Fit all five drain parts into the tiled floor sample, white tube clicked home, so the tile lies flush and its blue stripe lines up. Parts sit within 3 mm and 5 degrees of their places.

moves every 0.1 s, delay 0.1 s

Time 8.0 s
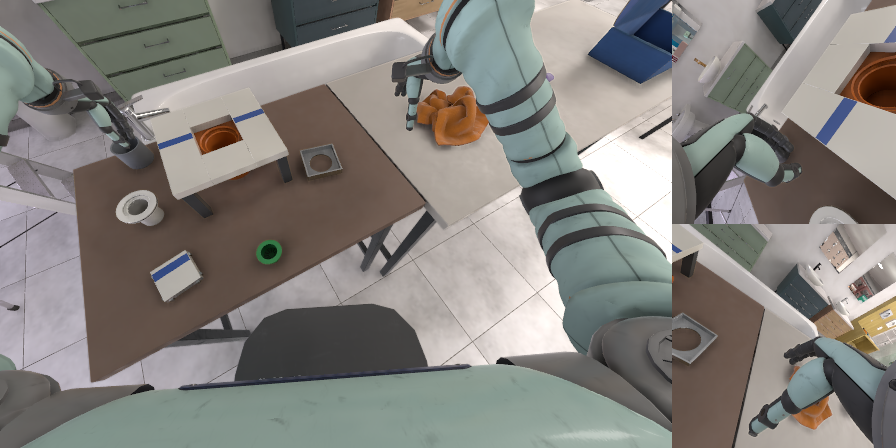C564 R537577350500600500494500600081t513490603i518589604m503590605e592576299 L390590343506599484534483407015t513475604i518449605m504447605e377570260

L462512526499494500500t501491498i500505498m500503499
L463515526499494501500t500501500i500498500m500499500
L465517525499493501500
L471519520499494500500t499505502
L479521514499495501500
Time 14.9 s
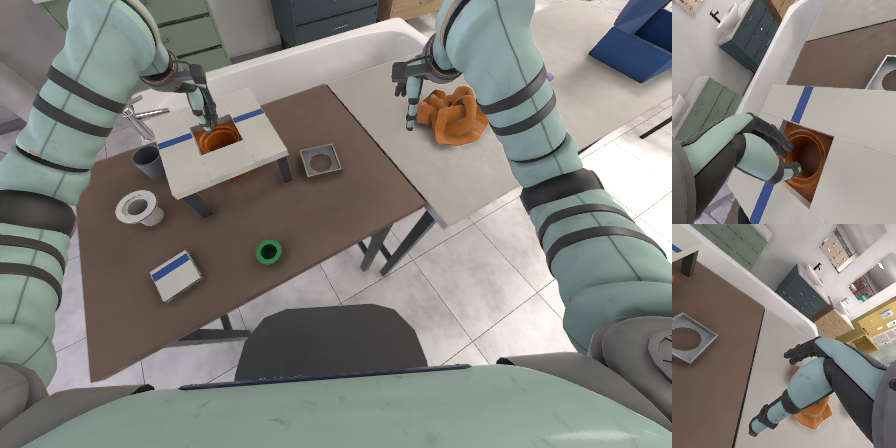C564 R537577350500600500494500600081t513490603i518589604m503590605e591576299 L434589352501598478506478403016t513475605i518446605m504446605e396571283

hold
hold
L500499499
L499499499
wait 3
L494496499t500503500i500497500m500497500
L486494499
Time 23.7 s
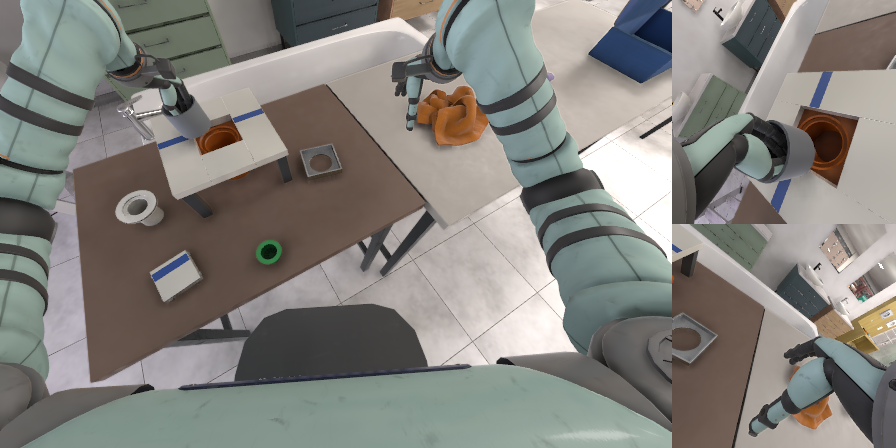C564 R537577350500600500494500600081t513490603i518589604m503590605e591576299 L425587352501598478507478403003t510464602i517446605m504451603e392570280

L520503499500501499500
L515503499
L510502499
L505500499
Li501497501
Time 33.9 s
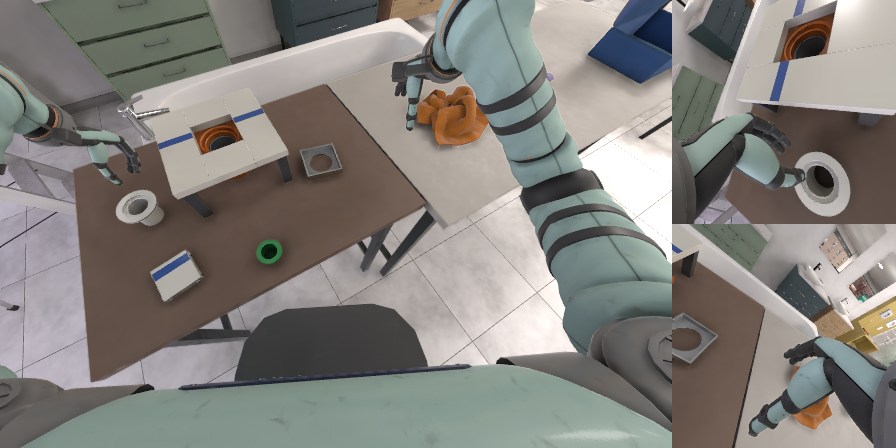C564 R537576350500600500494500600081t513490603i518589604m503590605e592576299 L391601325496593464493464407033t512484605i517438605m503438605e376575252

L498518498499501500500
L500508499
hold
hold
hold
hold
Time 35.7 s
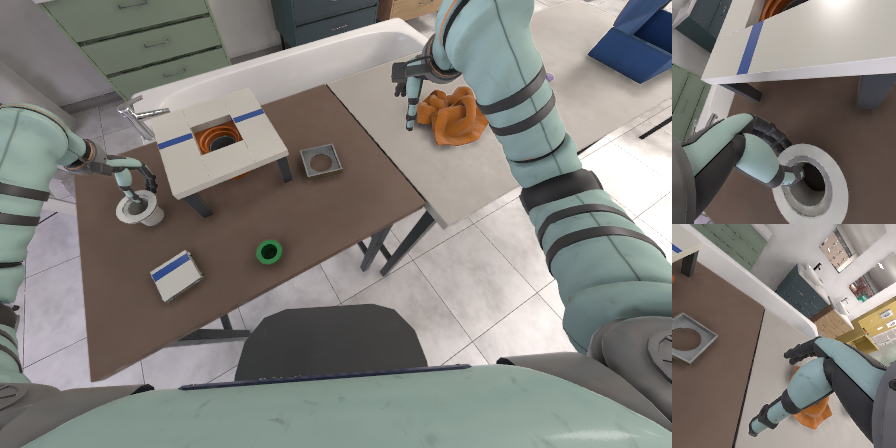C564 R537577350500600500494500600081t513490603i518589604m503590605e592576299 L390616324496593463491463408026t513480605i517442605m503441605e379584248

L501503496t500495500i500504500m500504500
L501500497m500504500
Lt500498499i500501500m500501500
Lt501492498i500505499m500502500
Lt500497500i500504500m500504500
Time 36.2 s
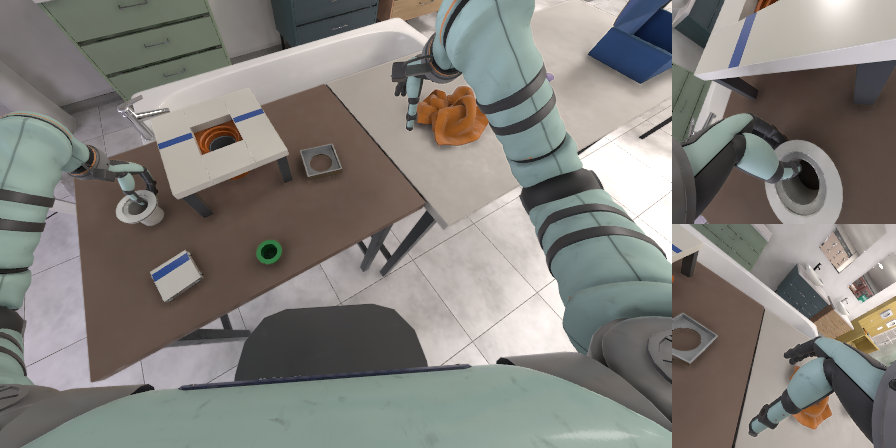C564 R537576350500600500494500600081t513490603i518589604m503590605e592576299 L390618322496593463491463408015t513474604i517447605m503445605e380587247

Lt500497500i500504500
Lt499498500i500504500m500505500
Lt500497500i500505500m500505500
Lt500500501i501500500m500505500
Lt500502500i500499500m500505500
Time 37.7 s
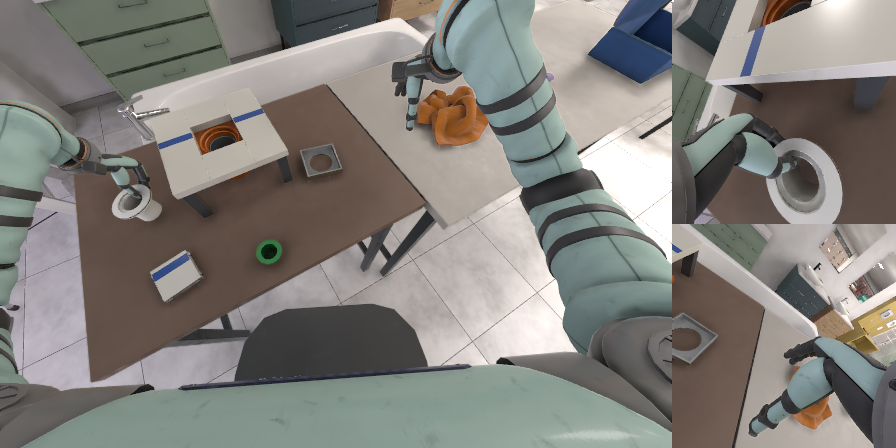C564 R537576350500600500494500600081t513490603i518589604m503590605e592576299 L390612323496593463491463408000t512467604i517455604m504455604e379584247

L506462503500504500500e495478514
L510458507499504500500e497476520
L515456512500504500500e499473525
L521458517500504500500e504474529
R501498499 L525462520500504500500e509477533
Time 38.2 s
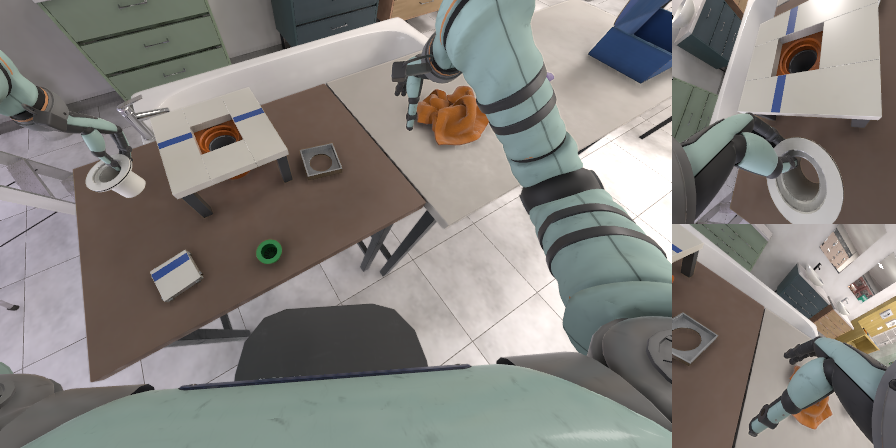C564 R537576350500600500494500600081t513490603i518589604m503590605e592576299 L395591327493593463484463409000t513467604i517455604m504456604e376571255

L530469524500504500500e515482537
L533477528500504500500e521488539
L536483530501504500500e526492539
L537489531501505500500e530497538
L537495531501505499500e533500536
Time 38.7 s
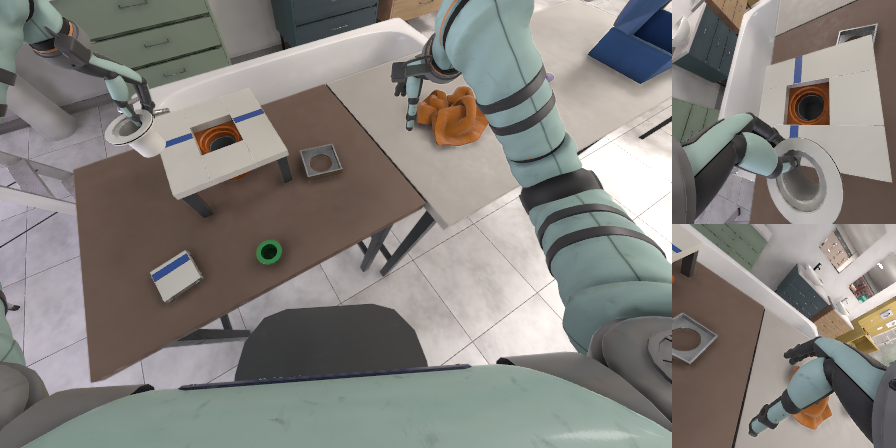C564 R537577350500600500494500600081t513490603i518589604m503590605e591576299 L412578343490593464477462410000t513467604i517455604m504456604e385561275

L538501531501504499500e536503533
L535505529501504500500e537504529
L532509525500504500500t502483493i500508498m500506497e535505524
L526511520501503500500e530506518
L519513515501503500500
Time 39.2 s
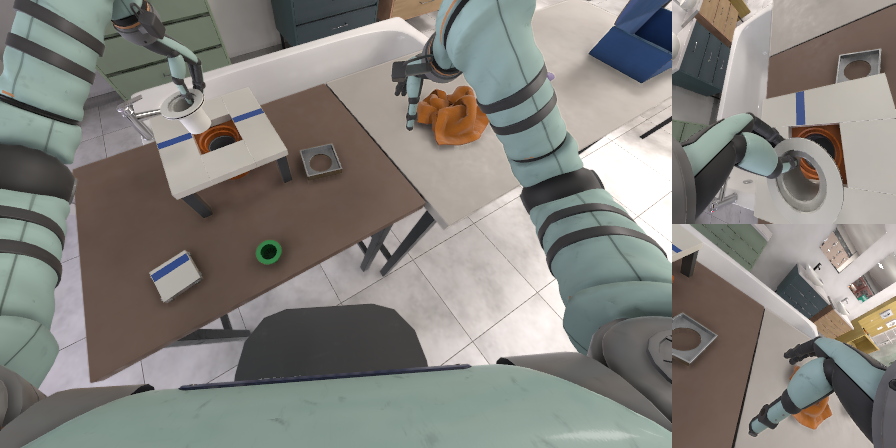C564 R537576350500600500494500600081t513490603i518589604m503590605e591576299 L431580359487592464469462413000t513467604i517455604m504456604e403560292

L511512509
L505511503
L501507499
hold
hold
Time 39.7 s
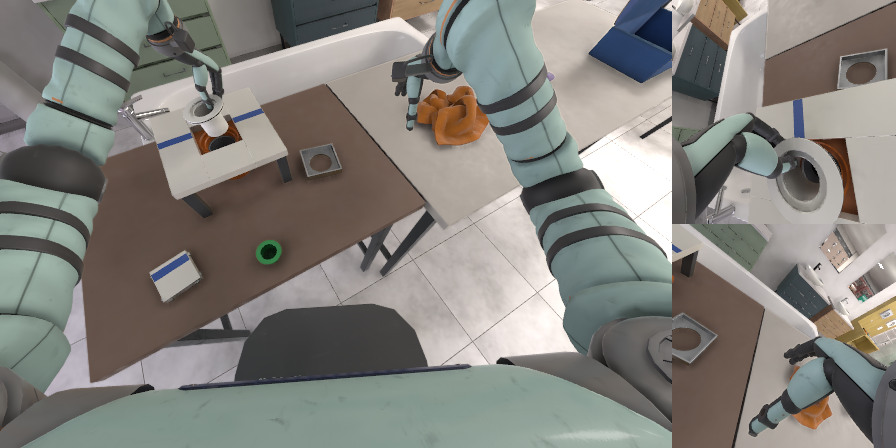C564 R537576350500600500494500600081t513490603i518589604m503590605e591576299 L435586363487593465468462413000t512467604i517454605m504456604e409564295

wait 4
L499498498
hold
hold
hold
L500502498501500501500
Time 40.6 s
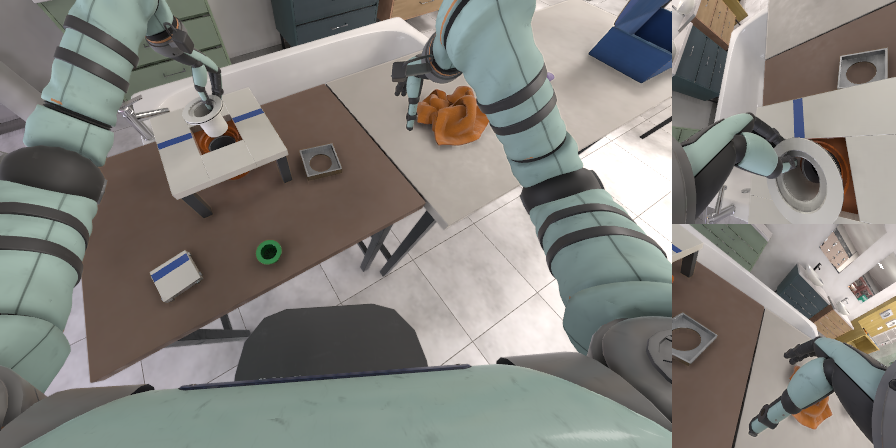C564 R537576350500600500494500600081t513490603i518589604m503590605e591576299 L435586363487593465468462413000t512467604i517454605m504456604e409564294

L499506497501500502500
L499508497501500503500
L499509498502500503500
L500509498502500503500
L500509498502500503500
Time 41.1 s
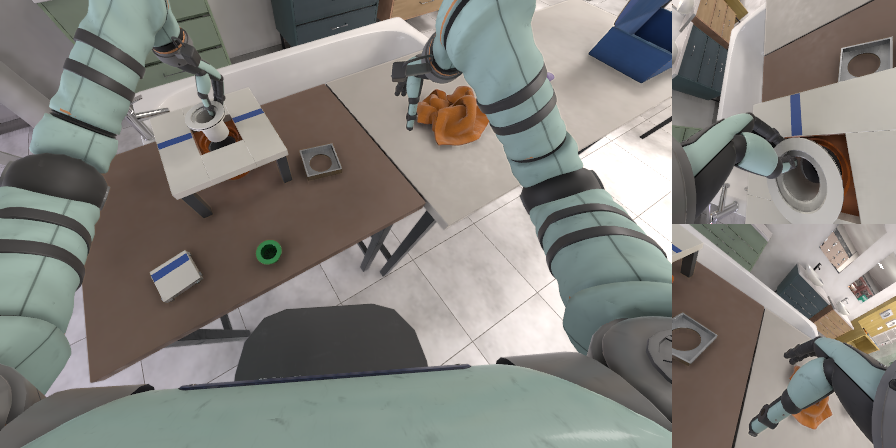C564 R537576350500600500494500600081t513490603i518589604m503590605e591576299 L434589362484593466469463413000t512467604i517454605m504456604e408567293

L501508499502500503500
L501508499501500503500
L500509498
L500509498
L500508499
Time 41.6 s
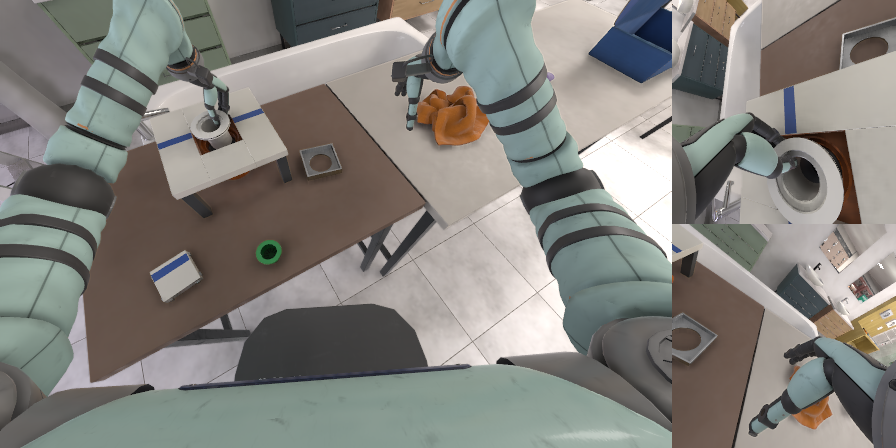C564 R537576350500600500494500600081t513490603i518589604m503590605e591576299 L434596362478593469471464412000t512467604i517454605m504456604e408570292

L500506499501500499500t501487495i500507497m500505497
L500503498503500496500t500496498i500502499m500502499
L499499498504500493500t500501500i500499500m500499500
L498498498505500492500t500501500i500498500m500498500
L499498498507501491500i500499500m500499500
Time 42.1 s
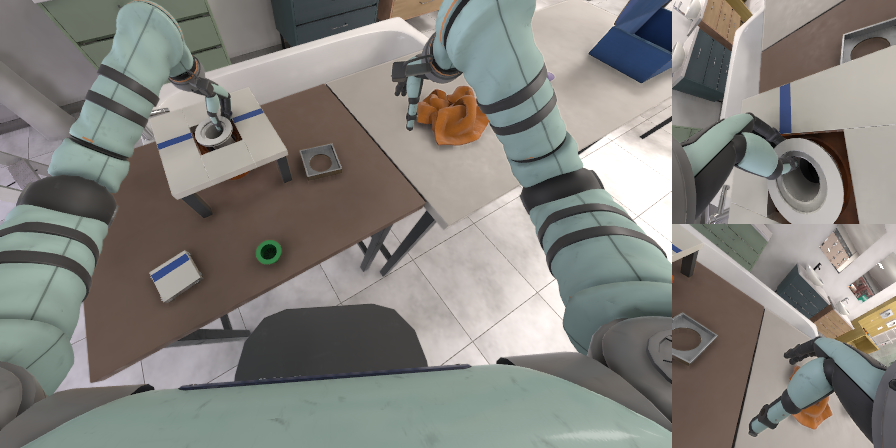C564 R537576350500600500494500600081t513490603i518589604m503590605e591576299 L434599362484595472469468410001t512468604i517454605m504456604e406573289

L500499498510501492500i500499500m500499500
L500499499513500494500t500502500i500497500m500497500
L500498499514500495500t501509500i500491500m500490501e495520484
L501498499514500495500t501504500i500495500m500496501
L500498498513500495500t501507500i500493501m500493501
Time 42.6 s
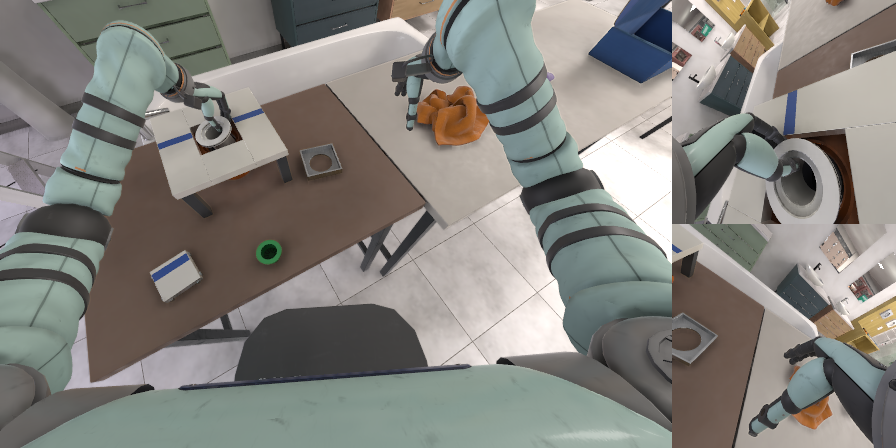C564 R537576350500600500494500600081t513490603i518589604m503590605e591576299 L434600363496599490465489407006t512471604i517451605m503453604e402582282

L499497497511500496500t500508500i501493500m500491500
L500498498507500498500t500507500
L500499499502500499500t500504500
hold
hold
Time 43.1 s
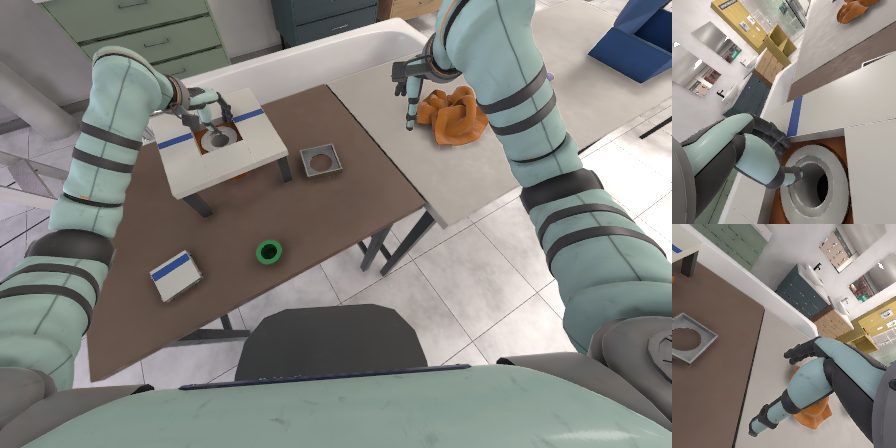C564 R537576350500600500494500600081t513490603i518589604m503590605e591576299 L434599363503600508465509407029t513482604i518440605m503440605e400588276

L500498495499500500500t500503500i500497500m500498500
L498498492498500501500t500508500i500492500m500492500
L497499491497500501500t500513500i500487500m500487500
L498499491497500501500t500512500i500488500m500488500
L498499492497500501500
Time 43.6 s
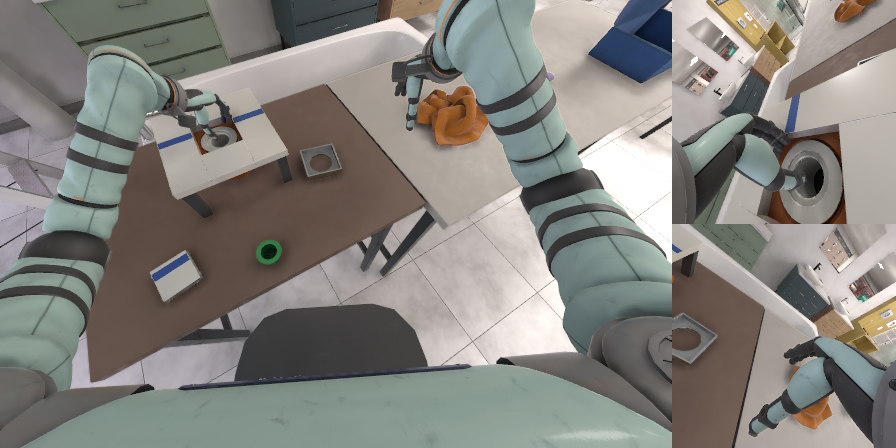C564 R537576350500600500494500600081t513490603i518589604m503590605e591576299 L433599361502600506465507406040t513487604i518434605m503434605e398587275

L498499492497500501500
L498499491498500501500
L498499491498500501500
L499502495
L500504498
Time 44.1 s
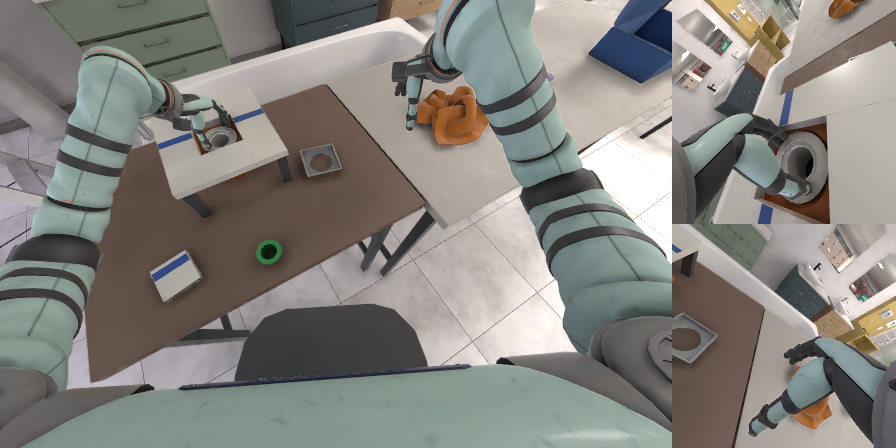C564 R537576350500600500494500600081t513490603i518589604m503590605e591576299 L432600356500600501465501406059t512497604i518425605m503425605e396586273

L500506499
L500507499
L500511499
L500514499499500500500
L499516500
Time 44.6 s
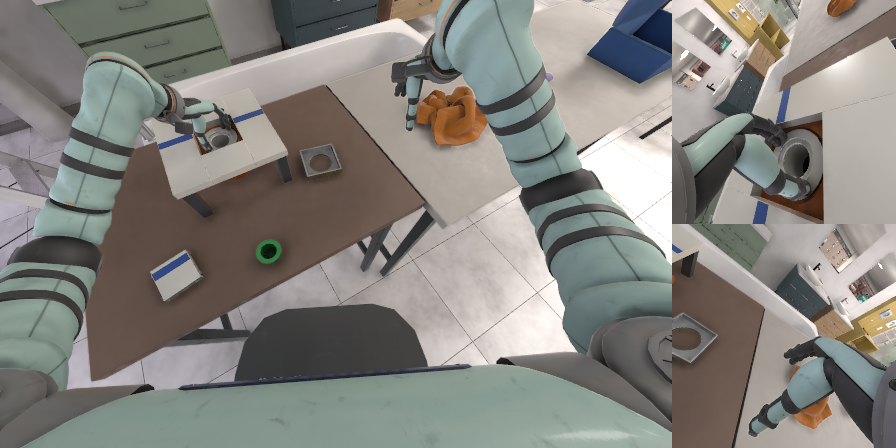C564 R537576351500600500494500600081t513490603i518589604m503590605e591576300 L431601357500600501465501406060t512497604i518424605m503425604e396587274

L499517500m501500501
Lt502500501i500500501m501499502
hold
hold
hold
L499510499t503499500i500499500
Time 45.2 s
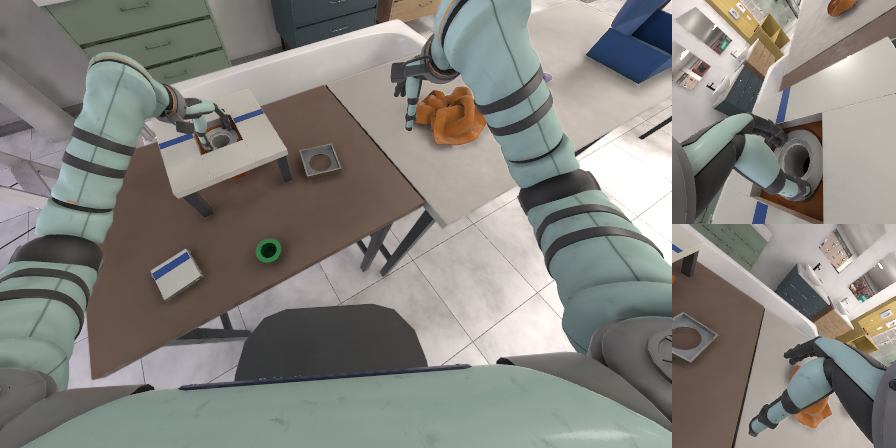C564 R536577351500600500494500600081t513490603i518589604m503590605e590577301 L431601358500600501465501406059t512497605i518425606m503425605e396587275

L499500499t503503500i500495500m501494501
L501485497499502500500t503506500i500493500m501492501
L504470491500505500500t500505500m501491501e496487505
L512468474501511500500i500498500m500497500e492490498
L521477458500516500500i500501500m499501499e488495490
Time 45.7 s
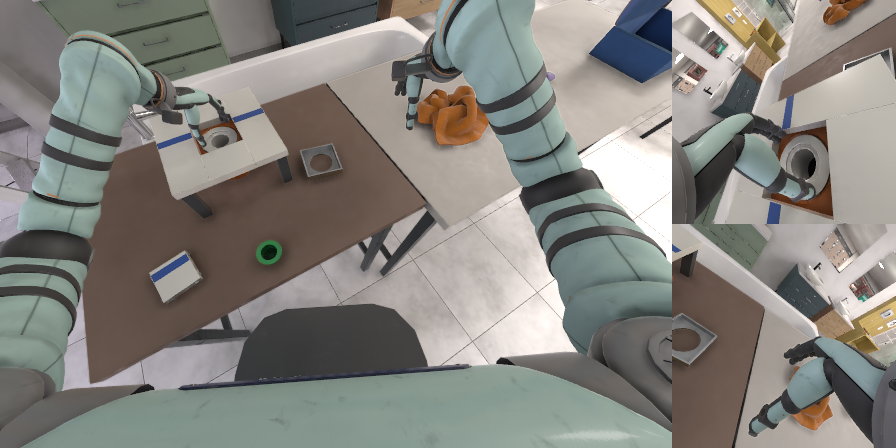C564 R537577350500600499494501600081t513490603i518589604m503590605e592576298 L433595354500600500462500408071t514502605i518419606m504418606e395584273

L524488452499518500500t499500500e488500487
L524496452499519500500e490503485
L525501452499519499500e492505484
L525503452499518499500e494507485
L525507452499518500500e496509486
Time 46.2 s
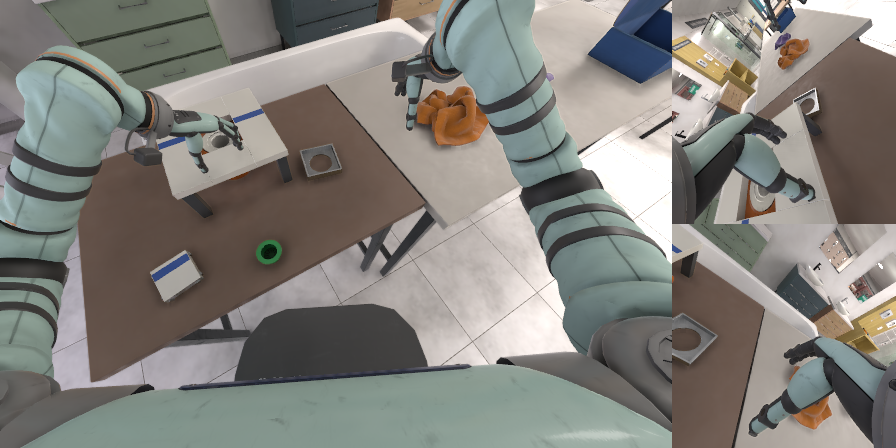C564 R537576350500600500494500600081t513490603i518589604m503590605e591576299 L446590328500600501432500427070t513502605i518420606m503419605e388584266

L525510452499519500500e498510486
L524512453499519499500e501513486
L524516454499519499500e504517486
L523522456499519500500e507520484
L521526460499518500500e510523481
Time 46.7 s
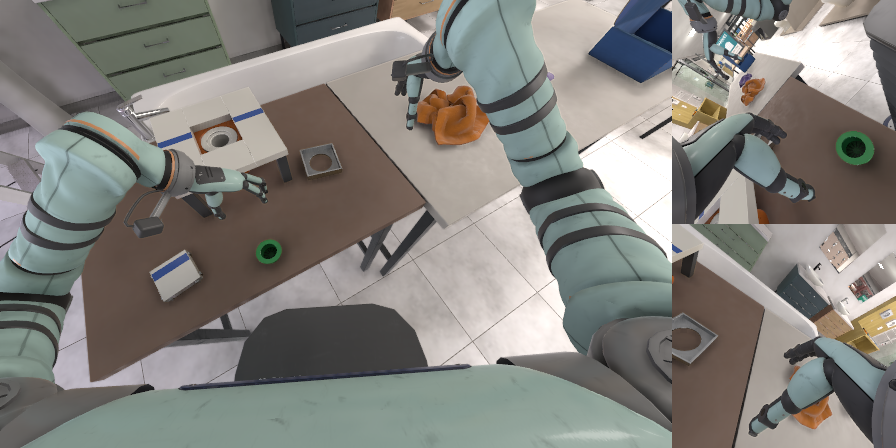C564 R537576350500600500494500600081t513490603i518589604m503590605e591576299 L459597302500600501411500455070t513502605i518420606m503419605e387590258

L516530468499517500500e513525479
L511532477499514500500e514525478
L507527487499510500500
L503519495499505500500
L501509499500502500500
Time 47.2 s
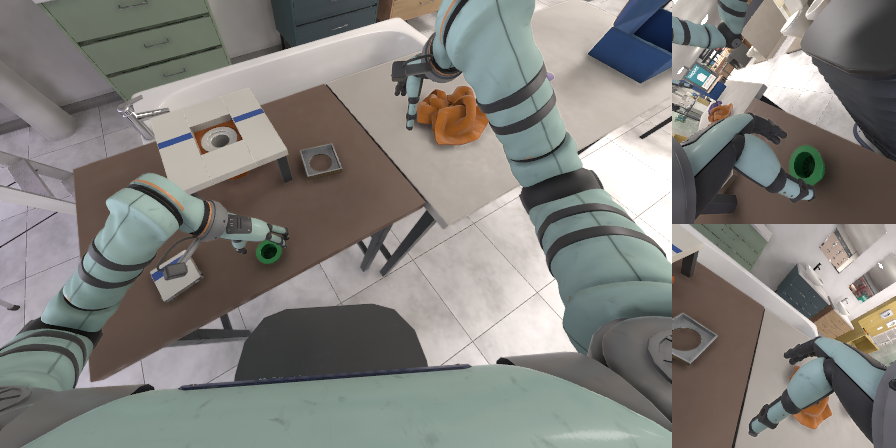C564 R537576350500600500494500600081t513490603i518589604m503590605e591576299 L466613290500600500402500479070t513502605i518420606m503419605e393603247

hold
L500499499
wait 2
L500500500
L500502500
L500503500
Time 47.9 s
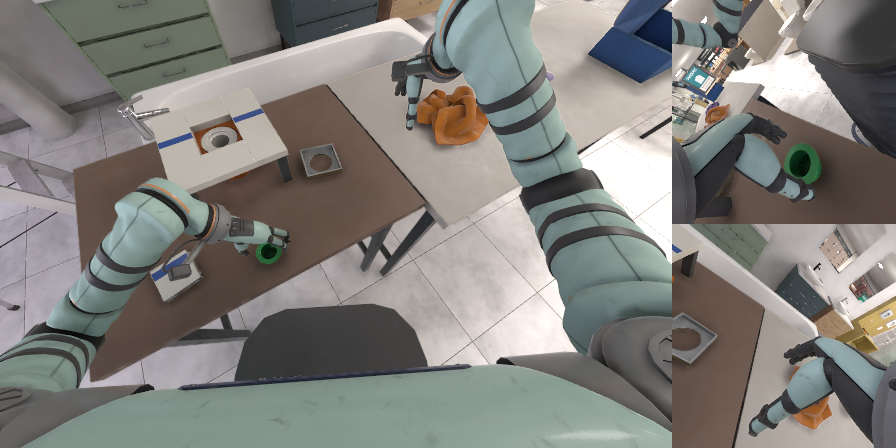C564 R537576350500600500494500600081t513490603i518589604m503590605e591576299 L466615290500600500402500480070t513502605i518420606m503419605e394604245

L500504500
L500504499
L500503499
L500503499
L500503499
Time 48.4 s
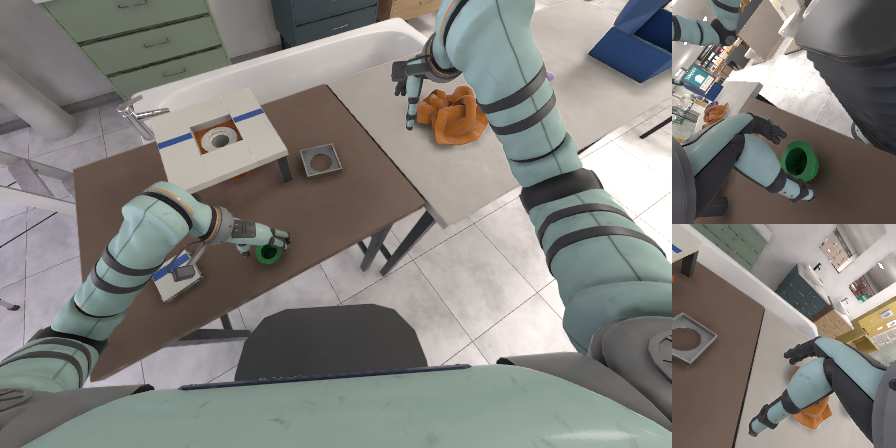C564 R537576350500600500494500600081t513490603i518589604m503590605e591576299 L465618290500600500402500480070t513502605i518420606m503419605e395606243

L500503500
L500503500
L500503499
L500503499
hold
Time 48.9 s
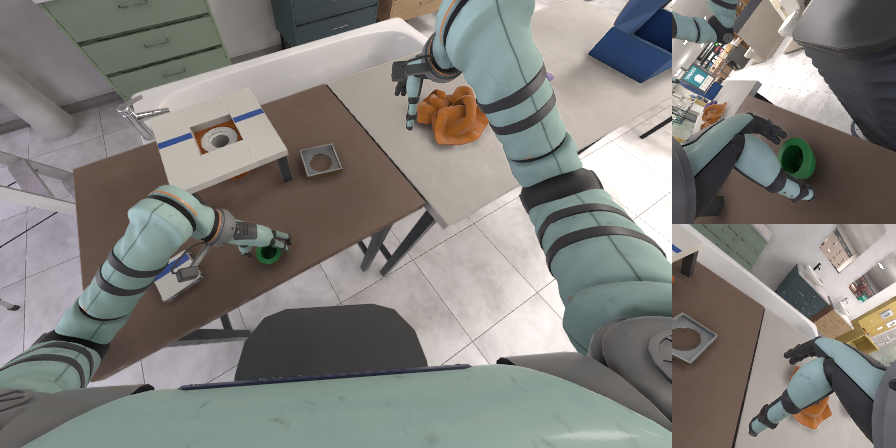C564 R537576350500600500494500600081t513490603i518589604m503590605e591576299 L465620290500600500402500480070t513502605i518420606m503419605e396607241

hold
Lt500498500i500501500m500503500
Lt500492500i500507500m500508500
Lt500488500i500510500m500512500
Lt500489500i500510500m500512500
Lt500496500i500508500m500505500
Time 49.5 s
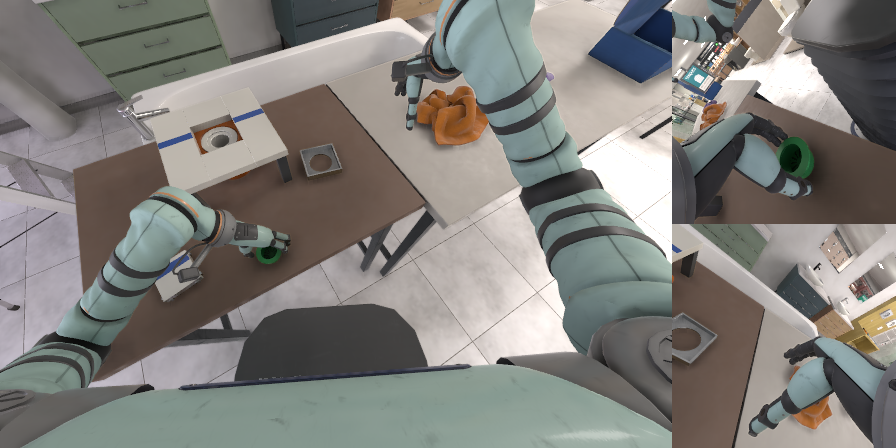C564 R537576350500600500494500600081t513490603i518589604m503590605e591576299 L465621290500600500402500480057t513496605i518426606m503426605e396607241

Lt499500500i500499500m501500500
Lt500496500i500499500
L500494499e501500502
L500488499500499499500m500501500
L500481500500496499500i500502500m499503500
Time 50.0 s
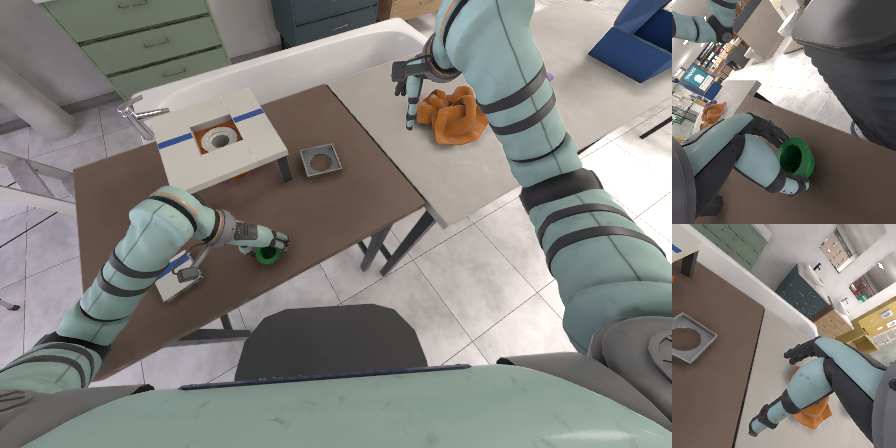C564 R537576350500600500494500600081t513490603i518589604m503590605e591576299 L465620290500600500402500480053t513493605i518428606m504428605e396607241

L499475502500493500500
L495468508500490500500e489482523
L492464515500487500500e488478526
L488463524500484500500e488474527
L485464530500483500500e489472525
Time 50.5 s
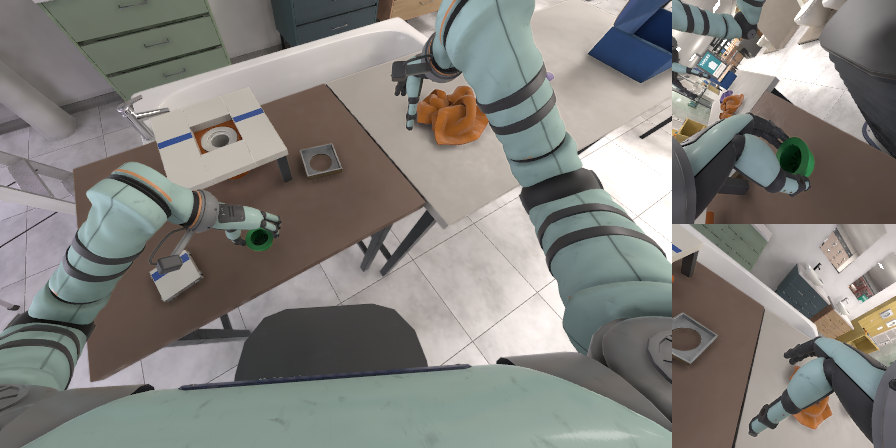C564 R537576350500600500494500600081t513490603i518589604m503590605e591576299 L463606294500600500406500465052t513493605i518428606m503429606e391599251

L482468535500483500500e492474522
L480472538500483500500e495478520
L479477540500483500500e497482518
L478481542501482500500e500485517
L478484543501482500500e503488516
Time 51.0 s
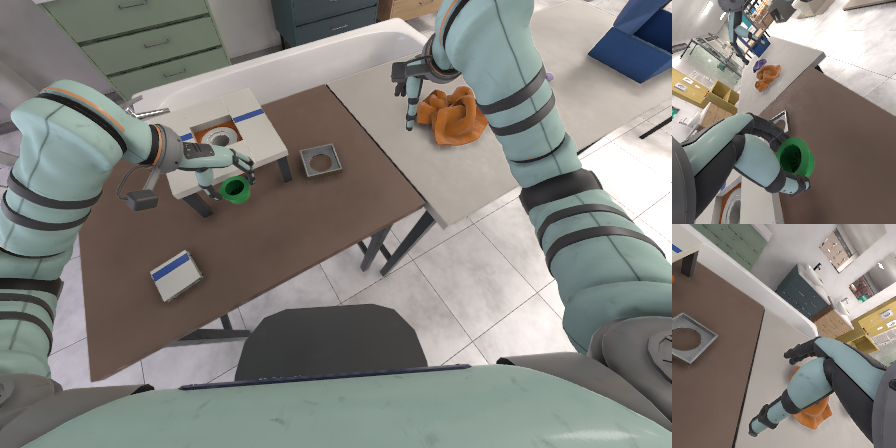C564 R537576350500600500494500600081t513490603i518589604m503590605e591576299 L453590315500600499423500437052t513493605i518428606m503429606e386585263

L478487543501483500500e505489516
L477490544501483501500e508492517
L477494544501483501500
L478498542501483501500
L480501539501484501500
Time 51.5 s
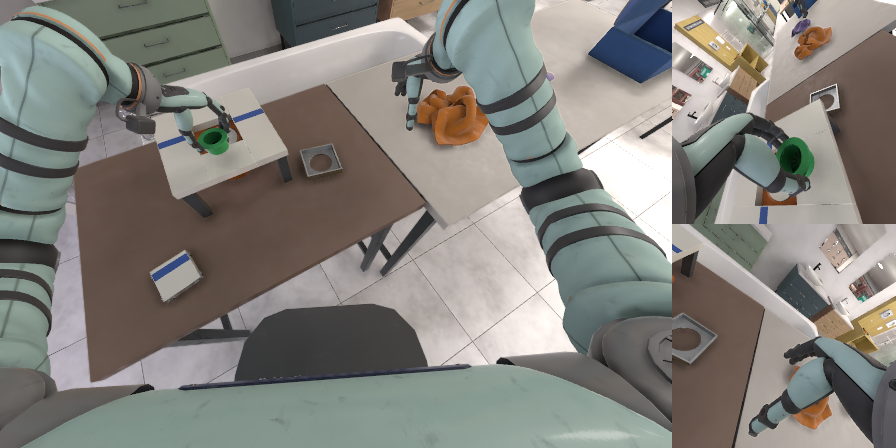C564 R537576350500600500494500600081t513490603i518589604m503590605e591576299 L440584339501600499448500415052t513493605i518428606m503429606e389578272

L484506532501487501500
L488510524501490501500e513507509
L493512513501494501500
L498513504501497501500
L500508500
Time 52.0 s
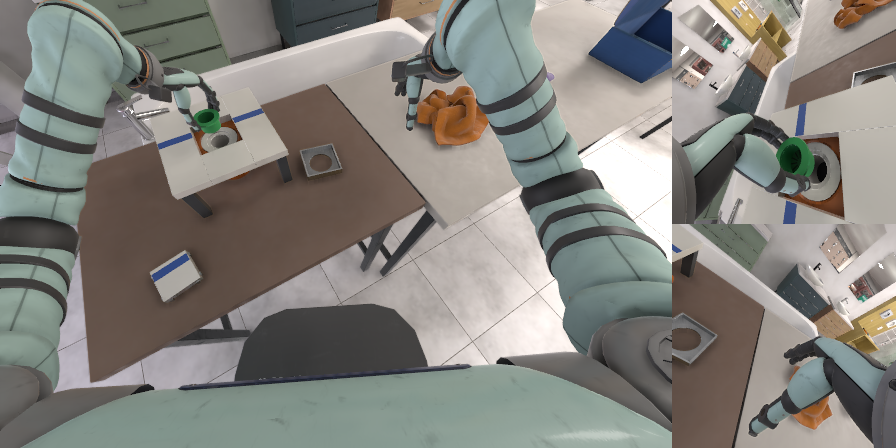C564 R537576350500600500494500600081t513490603i518589604m503590605e591576299 L432587355501600499467499406052t513493605i518428606m503429606e394579277

hold
hold
L500499499
L500499499
L500500499
L501503499
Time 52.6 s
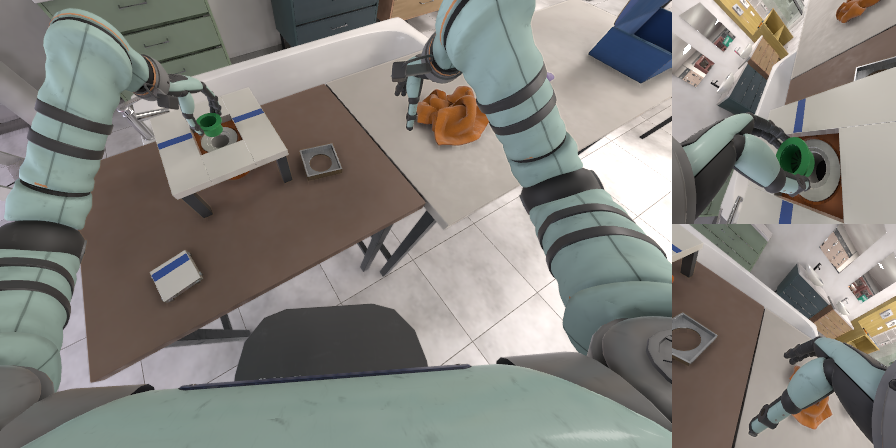C564 R537576350500600500494500600081t513490603i518589604m503590605e591576299 L432590356500600500469500405052t513493605i518428606m503429606e394580276

L501505499
L501506498
L501506498500500501500
L500506499
L500505499
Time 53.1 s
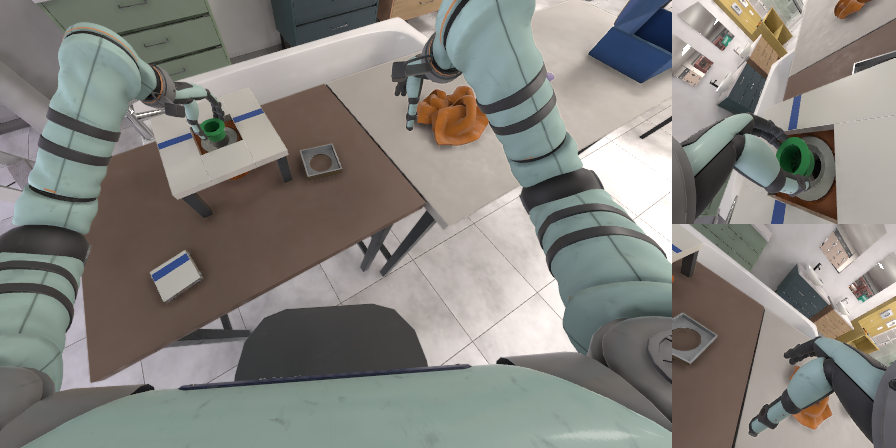C564 R537576350500600500494500600081t513490603i518589604m503590605e591576299 L432593356499600500469500405052t513493605i518428606m503429606e395582275

L500505499
L501506499501500501500
L501506499
L500505499
L500505499
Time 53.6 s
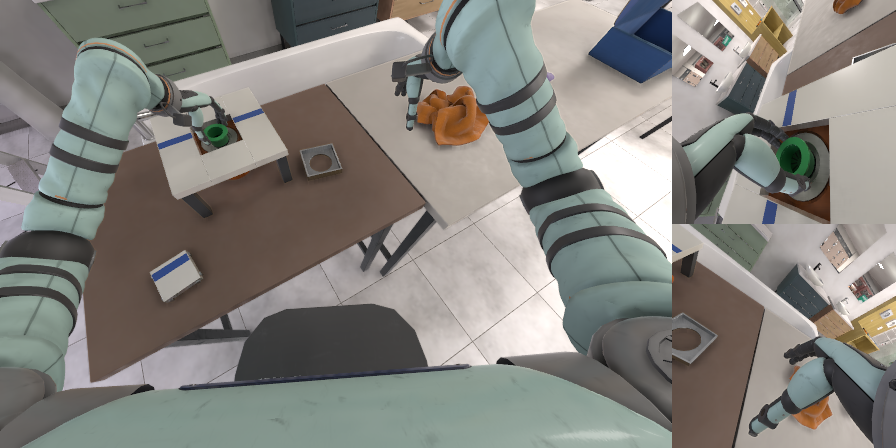C564 R537576350500600500494500600081t513490603i518589604m503590605e591576299 L432597356498600501469500405052t513493605i518428606m503429606e395584274

L501505499
L501505499
L500503498
hold
L500499499
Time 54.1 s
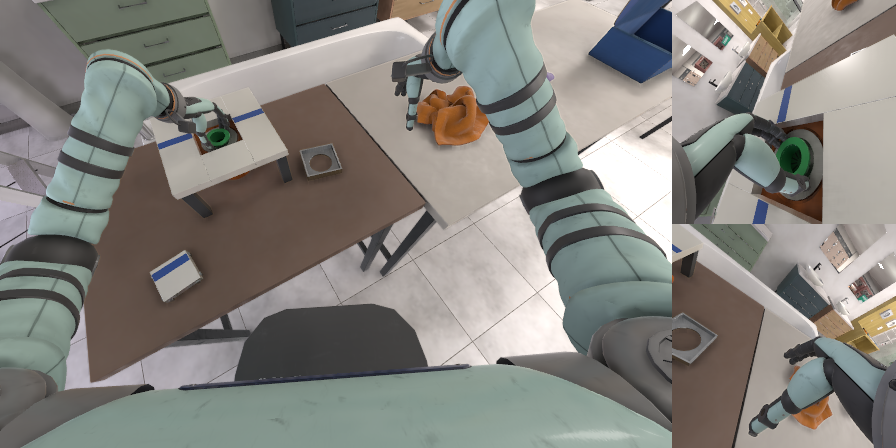C564 R537576350500600500494500600081t513490603i518589604m503590605e591576299 L432601356498600501469500405052t513493605i518428606m503429606e395586273

hold
hold
Lt500498500i499501500m500501500
Lt500499500i500499500m500501500
Lt500501500m500499500
L501497499t500502500i500498500m500498500
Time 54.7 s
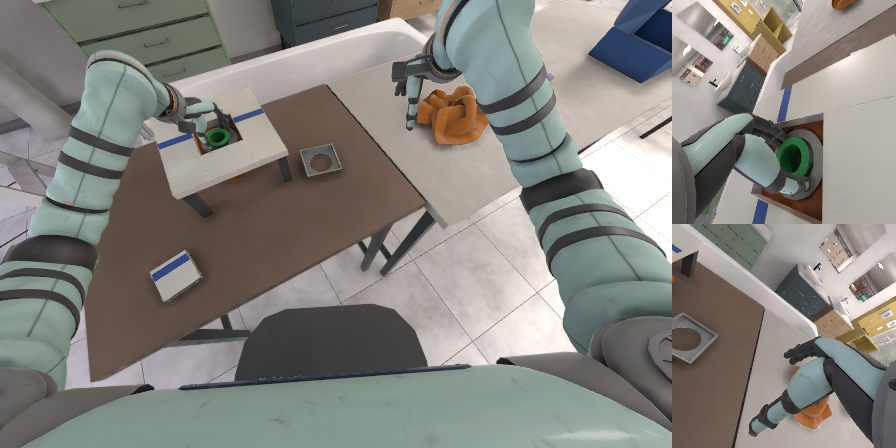C564 R537576350500600500494500600081t513490603i518589604m503590605e591576299 L432601356498600501469500405053t513494605i518428606m503429606e395586273

L501491499t500502500i500497500m500497500
L502483499t500497500i500501500m501503500
L509476501499497500500t500491500i500508500m501510500
L520472504498493500500t500489500i500510500m500512500e512486522
L534477508498490500500t500489500i500510500m500513500e522487528
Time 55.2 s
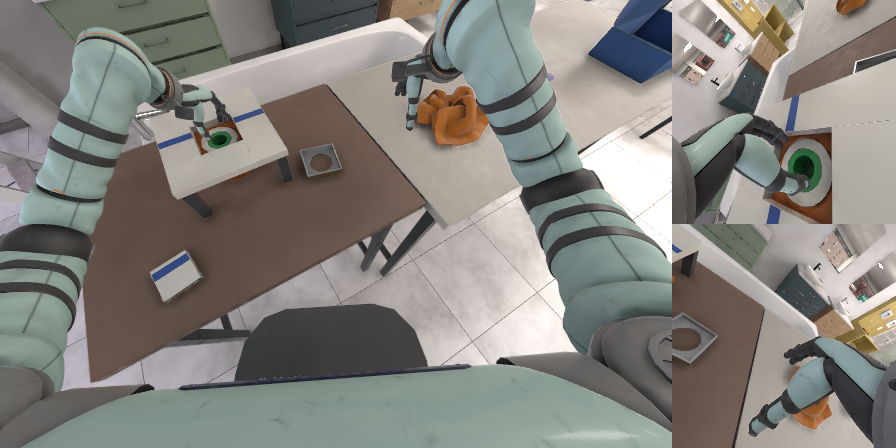C564 R537576350500600500494500600081t513490603i518589604m503590605e592576299 L435593357498600500472499404045t513490605i518431606m504433606e396583276

L545485511498489500500t500490500i500512500m500506500e530488530
L550492512498488500500t500492500i500507500m500505500e536490529
L550498512498488500500t500496500i500506500e540492527
L550503512498488500500t500496499i500506499m500503499
L549508511498488499500t501484495i499512496m500507497
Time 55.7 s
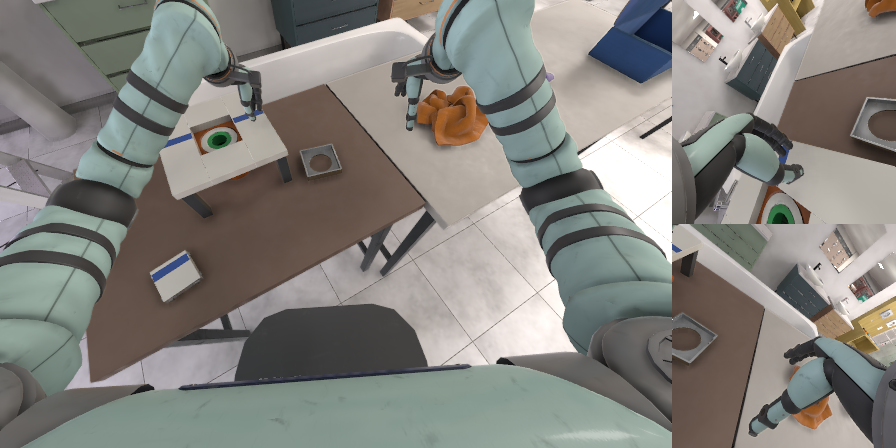C564 R537577350500600500494500600081t513490603i518589604m503590605e591576299 L460589363498600494494494400022t513478605i518444606m503444606e412576291

L547515511499488499500t499499500i500500499m500501500
L544522510499488499500t499503501i500496501
L539529509498488499500m500497501
L532535507498489499500
L521537504499490499500
